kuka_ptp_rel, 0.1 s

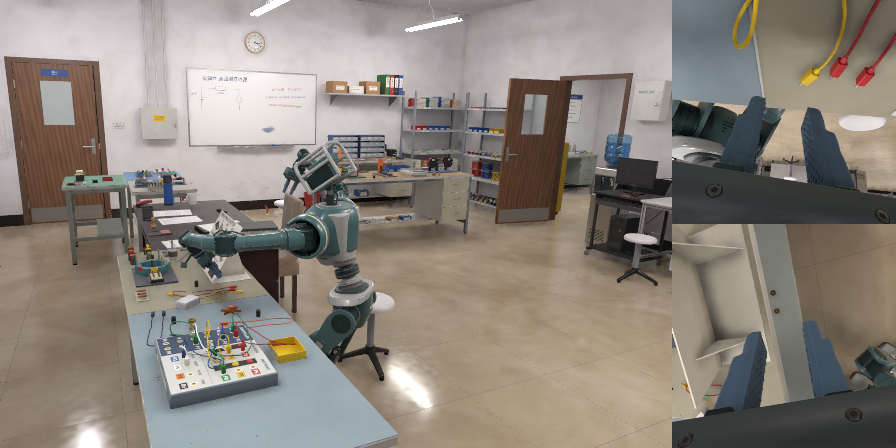R joints 113 68 -61 112 -80 114 92, 385 -327 402, 44 0 -90, -65 -69 -32, 30. L joints 90 44 -98 74 -54 96 -116, 459 223 115, -46 -39 -80, 59 -81 5, 30. Torso joints 351. Base. Camera -714 2009 846, 33 -92 -23, -94 -34 2

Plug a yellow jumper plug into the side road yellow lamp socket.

L: PTP_REL {A1 -0.03, A2 -4.19, A3 0.67, A4 -2.97, A5 1.96, A6 3.96, A7 -0.49}
